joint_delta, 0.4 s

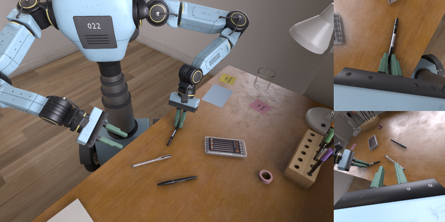R joints 67 22 -80 90 -91 36 -5, 483 104 116, 14 83 -54, 90 -34 -28, 30. L joints 12 84 -43 134 -129 49 29, 333 311 16, 39 -21 -89, -47 -88 0, 9. Torso joints 191. Camera 902 221 653, -71 5 -70, 6 100 1

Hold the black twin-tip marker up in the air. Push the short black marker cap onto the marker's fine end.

R500499500499501500499500 L502496500496509504494521
